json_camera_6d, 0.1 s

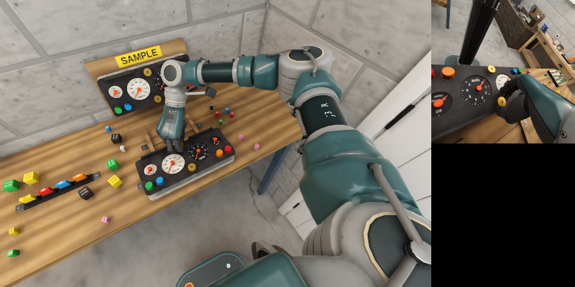R -119 2 632, 0 56 83, -26 80 -54, 16, tips 14 32 124, 24 62 125, 6 63 125, -10 40 63, -21 39 57. Base. Camera 585, 0 -57 -82
{"arm": {"position": [-0.119, 0.002, 0.632], "rotation": [0.965, 0.216, -0.145, -0.261, 0.797, -0.544], "gripper": 0.016, "thumb": [0.014, 0.032, 0.124], "index": [0.024, 0.062, 0.125], "middle": [0.006, 0.063, 0.125], "ring": [-0.010, 0.040, 0.063], "little": [-0.021, 0.039, 0.057]}, "base": [0.000, 0.000, 0.000]}

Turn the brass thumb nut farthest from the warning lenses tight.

{"arm": {"position": [-0.118, 0.003, 0.632], "rotation": [0.818, 0.475, -0.325, -0.576, 0.675, -0.462], "gripper": 0.001, "thumb": [0.018, 0.055, 0.114], "index": [0.022, 0.049, 0.121], "middle": [0.006, 0.050, 0.119], "ring": [-0.010, 0.040, 0.060], "little": [-0.020, 0.040, 0.056]}, "base": [0.000, 0.000, 0.000]}
